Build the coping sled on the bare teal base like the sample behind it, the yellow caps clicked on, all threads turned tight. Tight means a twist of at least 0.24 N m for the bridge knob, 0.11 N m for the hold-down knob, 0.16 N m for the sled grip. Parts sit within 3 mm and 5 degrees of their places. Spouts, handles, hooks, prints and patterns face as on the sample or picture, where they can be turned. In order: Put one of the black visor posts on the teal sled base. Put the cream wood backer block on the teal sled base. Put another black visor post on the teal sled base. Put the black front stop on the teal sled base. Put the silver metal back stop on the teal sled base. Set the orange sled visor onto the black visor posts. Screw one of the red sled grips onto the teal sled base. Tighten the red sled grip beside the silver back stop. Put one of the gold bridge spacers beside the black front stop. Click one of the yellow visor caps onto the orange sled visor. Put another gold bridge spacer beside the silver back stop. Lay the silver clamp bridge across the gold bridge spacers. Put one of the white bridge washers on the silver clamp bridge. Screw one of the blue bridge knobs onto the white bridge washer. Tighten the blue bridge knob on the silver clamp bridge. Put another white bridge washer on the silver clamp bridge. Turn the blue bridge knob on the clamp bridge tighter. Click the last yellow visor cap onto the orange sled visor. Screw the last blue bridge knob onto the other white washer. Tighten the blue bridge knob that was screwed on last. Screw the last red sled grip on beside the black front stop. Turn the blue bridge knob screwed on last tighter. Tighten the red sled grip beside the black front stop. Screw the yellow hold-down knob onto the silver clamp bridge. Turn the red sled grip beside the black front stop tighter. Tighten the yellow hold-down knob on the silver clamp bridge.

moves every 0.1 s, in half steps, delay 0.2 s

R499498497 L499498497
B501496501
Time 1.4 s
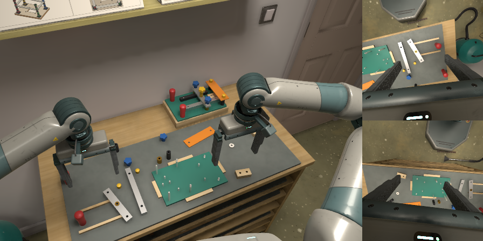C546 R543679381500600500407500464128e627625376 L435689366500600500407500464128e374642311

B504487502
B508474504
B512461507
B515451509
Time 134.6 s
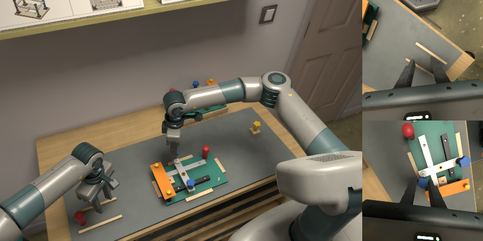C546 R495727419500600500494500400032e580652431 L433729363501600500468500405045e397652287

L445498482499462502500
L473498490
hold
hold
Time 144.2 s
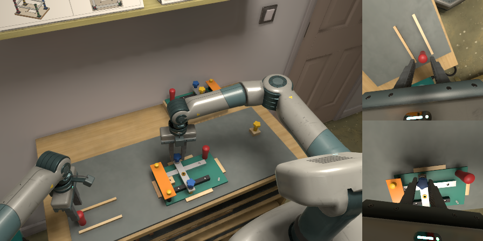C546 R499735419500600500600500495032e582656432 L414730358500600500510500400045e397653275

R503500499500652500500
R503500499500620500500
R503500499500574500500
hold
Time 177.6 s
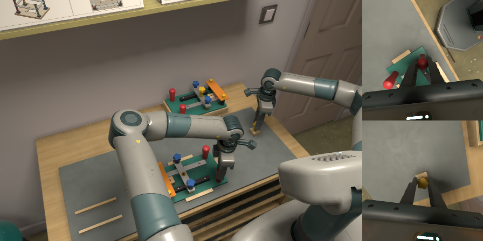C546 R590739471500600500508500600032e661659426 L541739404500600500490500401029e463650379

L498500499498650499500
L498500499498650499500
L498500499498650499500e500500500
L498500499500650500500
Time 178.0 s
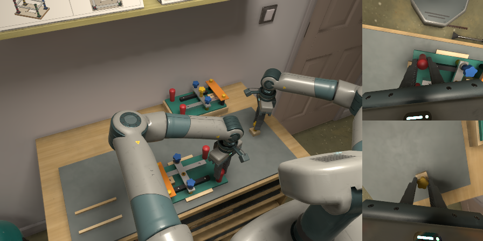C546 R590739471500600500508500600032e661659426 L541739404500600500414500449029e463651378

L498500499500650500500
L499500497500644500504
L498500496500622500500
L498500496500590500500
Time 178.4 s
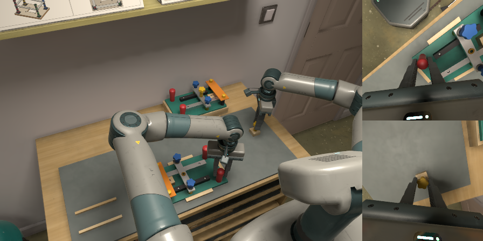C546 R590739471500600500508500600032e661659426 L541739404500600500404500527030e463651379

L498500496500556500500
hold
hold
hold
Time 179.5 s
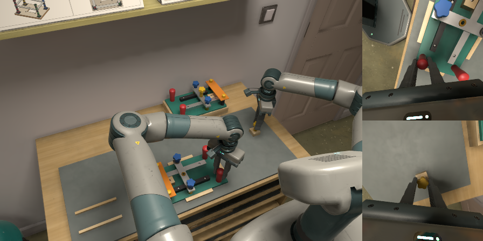C546 R590739471500600500508500600032e661659426 L541739404500600500421500562038e463651378

R473384478502480501500 L499460497
R441382451500454500500 L498426496
R413400428500428500500 L492396495
R388434411498410499500 L465398480500498500500
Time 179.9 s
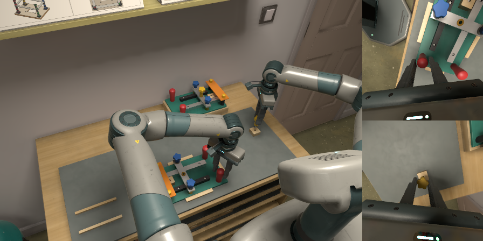C546 R586724469499600501498499600032e661652426 L541734404500600500422500563038e462648378

R378460402498400499500 L432422462500494500500e432446457
R373480398498396499500e409486532 L397460442500492500500e401470440
R371490397500394500500e401490530 L376488431500490500500e383486426
R371496397500394500500e395494528 L365506425500490500500e376502415
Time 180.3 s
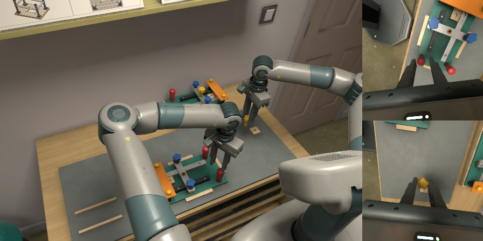C546 R568716454500600500447500585032e649649430 L533720399500600500421500561038e453639372

R372500396499394502500e387500526 L364514424500490500500e375510405
R372502396499394502500e379502523 L362516423499490502500e381512397
R372500396499396502500 L362516423497490501500e383516386
R372500396500396500500 L362516423499490502500e386520376
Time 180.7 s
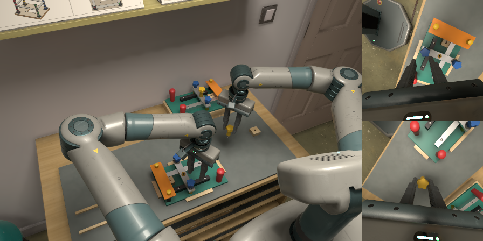C546 R547716438500600500409500540032e632647435 L511722388500600501418500557038e433639357

R372500396500394500500 L363518421499490502500e393520366
R372500396500394500500 L367518423499492502500e403520361
R374502397499394502500 L375516428500492500500e418518361
R378512402499398502500 L400510442
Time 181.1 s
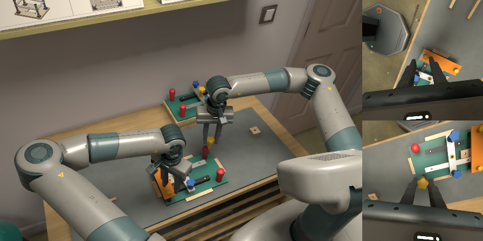C546 R526716422500600500402500482032e609647436 L488725376500600500415500552038e415642336

R388524408499406502500 L430506458499494502500
R418538432501430503500 L461504475
R452544460501458503500 L483502489
R480534483501480503500
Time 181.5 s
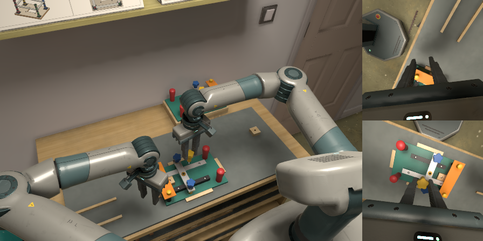C546 R506719407501600500424500435032e587650433 L474727368500600500413500549038e406644320

hold
R501506498500498500500 L503498499500500500500
hold
hold
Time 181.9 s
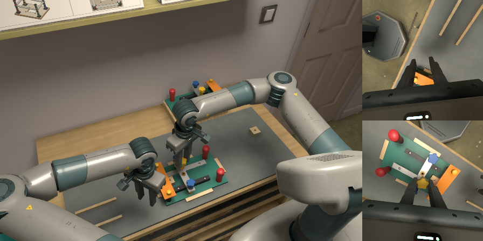C546 R504724405499600500430500428032e584653433 L473727368500600500413500549038e406644320

hold
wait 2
R507498500 L507496500
hold
hold
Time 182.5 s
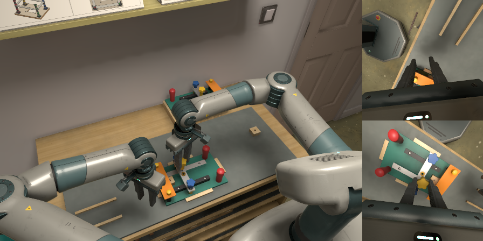C546 R504724405500600500430500428032e584653433 L473727368500600500413500549038e406644319

L504498500
hold
R503498499
hold
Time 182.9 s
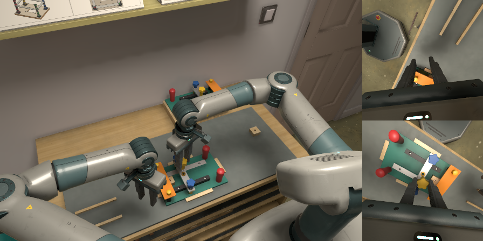C546 R504724405500600500430500428032e585653433 L474727368500600500413500549038e406644320

R504498498
R509500494
R511506490
R510514492
R508522495
R504526498
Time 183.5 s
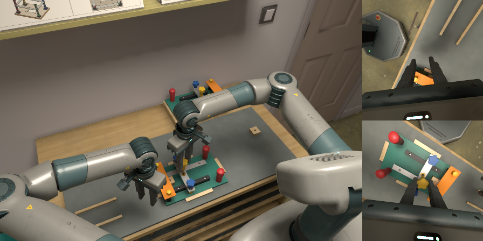C546 R505725405500600500430500429032e585653433 L474727368500600500413500549038e406644320

R503528499
R501528498
R501526498
R503518499
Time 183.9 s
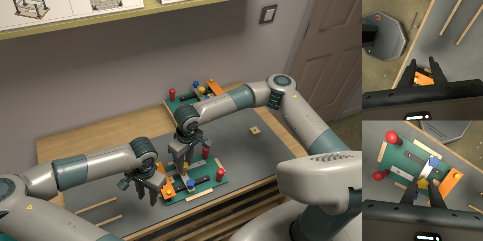C546 R505729404500600500430500429032e585656433 L474727368500600500413500549038e406644320

hold
hold
R503502499500546500500
R503502499500592500500
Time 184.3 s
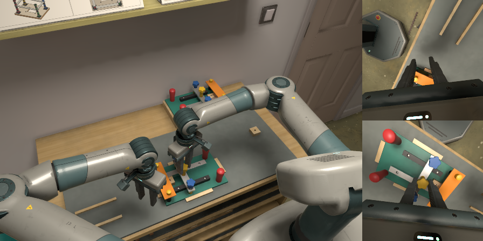C546 R505732404500600500430500428032e585658433 L474727368500600500413500549038e406644320

R503502499500628500500
R503502499500642500500
R503502499500646500500e500504500
R503502499500648500500
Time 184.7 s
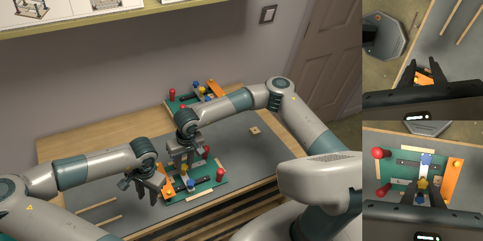C546 R505732404500600500402500478032e585659433 L474727368500600500413500549038e406644320

R503502499500648500500
R503502499500648500500
R503502499500648500500
R503502499500650500500
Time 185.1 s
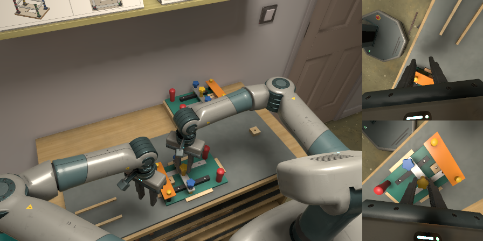C546 R505732404500600500417500556032e585659433 L474727368500600500413500549038e406644320

R503502499500650500500e500506500
R503502499500650500500
R503502499500648500500
R503502499500648500500
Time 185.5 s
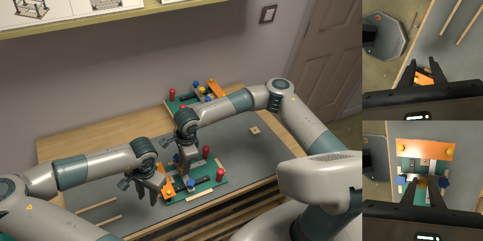C546 R505732404500600500486500599032e585660433 L474727368500600500413500549038e406644320

R503502499500648500500
R503502499500648500500
R503502499500650500500e500504500
R503502499500650500500
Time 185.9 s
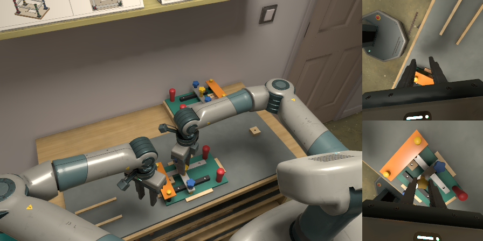C546 R505732404500600500562500578032e585661433 L474727368500600500413500549038e406644320

R503502499500650500500
R503502499500648500500
R503502499500648500500
R503502499500648500500
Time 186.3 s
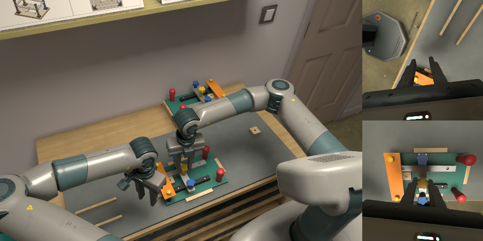C546 R505732404500600500600500507032e585661433 L474727368500600500413500549038e406644320

R503502499500644500500
R503502499500608500500
R503502499500558500510
R503502499500484500508
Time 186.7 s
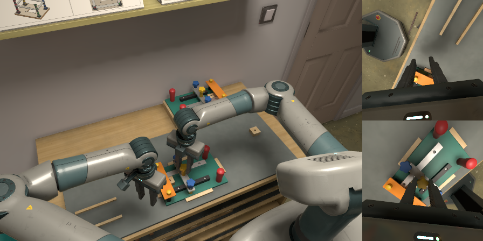C546 R505732404500600500581500441032e585662433 L474727368500600500413500549038e406644320

R503500499500420500500
R503498499500376500500e502492501
R504498498500358500500
R504498498500352500500
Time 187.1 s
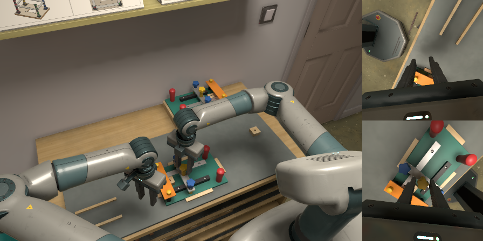C546 R505733404500600500591500458040e585663433 L474727368500600500413500549038e406644320

R501498498499348502500
R501498498499348502500
R503498499500348500500
R503498499502348501500
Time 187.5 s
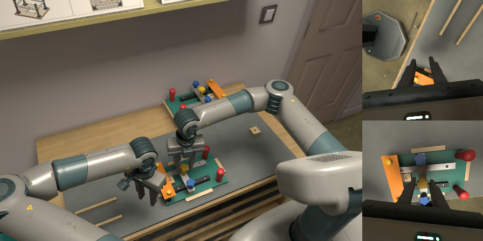C546 R505733404500600500592500539040e585662433 L474727368500600500413500549038e406644320

R503498499502348501500e502488501
R503498499500348500500
R503498499500348500500
R501498498500346500500
